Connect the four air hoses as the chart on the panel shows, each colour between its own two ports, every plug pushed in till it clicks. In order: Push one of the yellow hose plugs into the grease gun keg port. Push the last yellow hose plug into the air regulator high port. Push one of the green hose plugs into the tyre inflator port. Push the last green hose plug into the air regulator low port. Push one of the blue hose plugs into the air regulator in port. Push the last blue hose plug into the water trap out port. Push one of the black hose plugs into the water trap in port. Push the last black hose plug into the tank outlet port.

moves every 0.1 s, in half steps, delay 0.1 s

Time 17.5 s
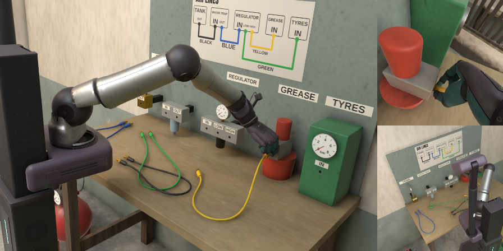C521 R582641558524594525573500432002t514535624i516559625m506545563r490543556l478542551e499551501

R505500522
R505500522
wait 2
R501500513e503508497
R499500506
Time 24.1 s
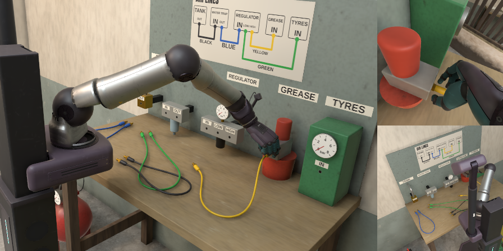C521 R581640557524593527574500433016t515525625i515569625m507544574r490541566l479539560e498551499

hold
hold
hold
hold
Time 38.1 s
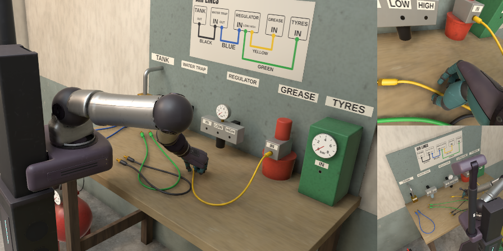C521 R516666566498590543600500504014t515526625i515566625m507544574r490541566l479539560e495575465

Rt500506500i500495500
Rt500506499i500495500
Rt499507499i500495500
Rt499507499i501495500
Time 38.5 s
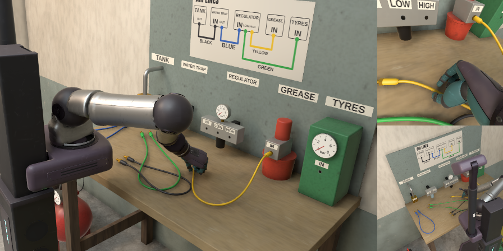C521 R516666567498590543600500504006t516531625i515560626m507544575r490541566l479539560e495575465

Ri501495500
Rt499504500i501494500
Rt499504500i500495500
Rt499505500i501494499
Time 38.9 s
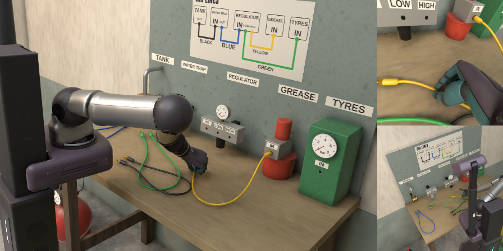C521 R516666567498590543600500504000t516535625i516554626m507544575r490541566l479539560e495576465

Rt499506500i501494499
Rt499507499i501494498
Rt499509499
Ri500498499
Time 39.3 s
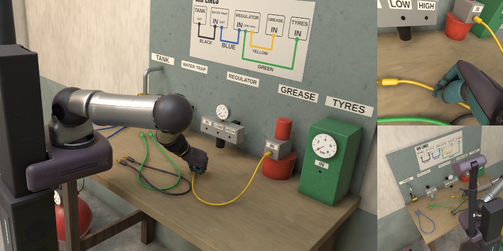C521 R516666567498590543600500504000t516537626i517549625m507544575r490541566l479539560e495576465

Rt500515495i502490496m500500499r500500499l500500499
Rt501523491i503483492m500500497r500500497l500500497
Rt502529487i504478488
Rt502530488m500500497r500500497l501500497
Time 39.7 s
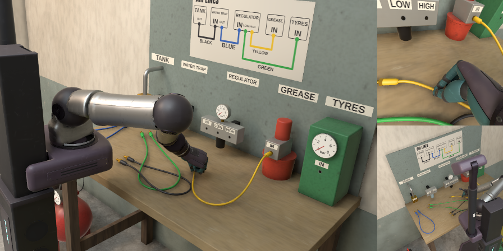C521 R516666567498590543600500504000t516538626i518546624m507544573r490541564l479539558e495576465

Rt502526490i503482491l501500499
Rt500511495i500497497m500500501r500500501l501500501
Rt500493499i498515501m500500503r500500502l500500502
Rt499486499i497521502m500500503r500500502
Rt500486499i498522501r500500502l500500502
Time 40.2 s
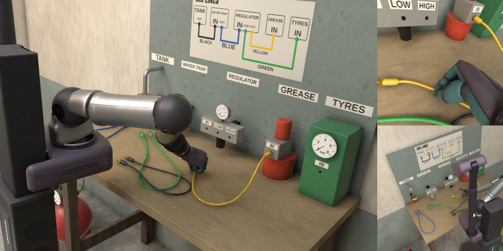C521 R516666567498590543600500504000t516537625i517553624m507544573r490540564l479539558e495576465

Rt499486499i499513500r500500502
Rt499490499i500508500
hold
Rt499500500
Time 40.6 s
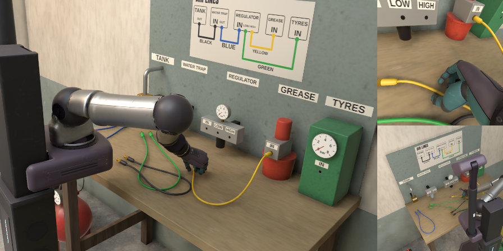C521 R517666567498590543600500504019t516523623i515569625m507544574r490540566l479539559e495576465

Rt500512499i500494499m500500499r500500499l500500499
Rt501521497i501485497m500500497r500500497l500500497
Rt502525494i503479494
Rt501517495i502485495m500500497r500500497l501501497
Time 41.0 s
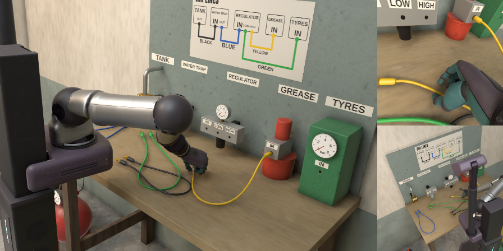C521 R517666566498590543600500504008t516531623i516564624m507544573r490540565l479539558e495576465

Rt499486504i498512504m500500502r500500502l500500502
Rt498481505i497517505r500500502l500500502
Rt498481504i497518504l500499502
Rt499490501i499509501m499500502r500500502l500500502
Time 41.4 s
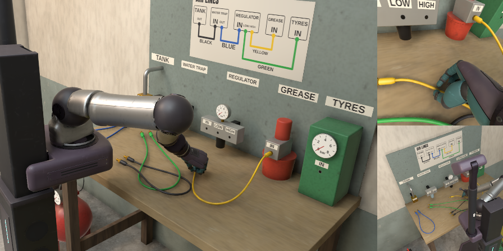C521 R517666567498590543600500504007t516532623i516563625m507544573r490540565l479539558e495576465

R499500498i499505500
R498488493m500500501r500500501
R499474487
R499458481t500501500i500499500
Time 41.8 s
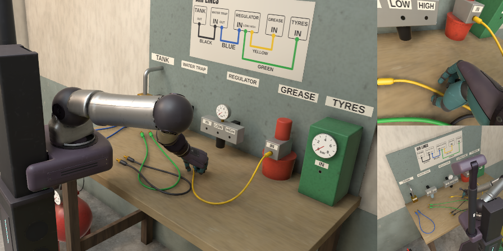C521 R517665566498590543600500504021t515522624i515572626m506544574r490540566l478539560e494574464

R500452477t500503500i500497500
R500452477e472446480
R499456481i500498500e473454483
R500470485
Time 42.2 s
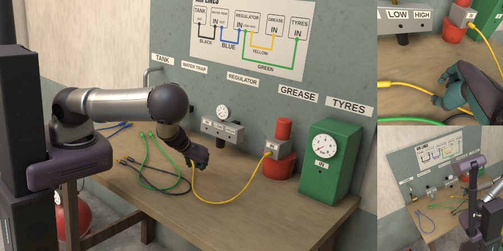C521 R517659563498590543600500504018t515524624i515570626m507544574r490540566l478539560e491567462

Ri500499500
hold
R498496500
hold
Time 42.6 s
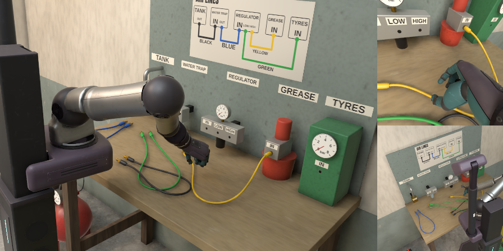C521 R517656561498590543600500504017t515525624i515569626m507544574r490540566l478539560e489564461

hold
hold
hold
hold
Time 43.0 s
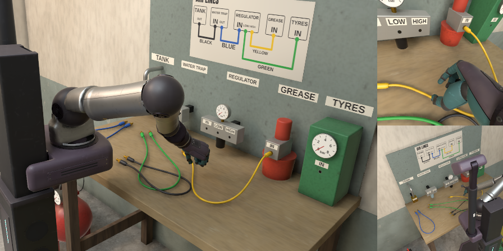C521 R517655562498590543600500504017t515525624i515569626m507544574r490540566l478539560e489563461

hold
R496472509500494500500
R495444521500488500500
R492412539500478500500e471400532
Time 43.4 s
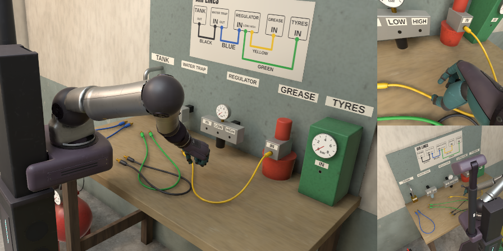C521 R517655562498590543600500505017t515525624i515569626m507544574r490540566l478539560e489562461

R488400557500472500500e465386547
R482416588500464500500e485406568
R477446614500460500500e513442588
R476492620500458500500e544494587
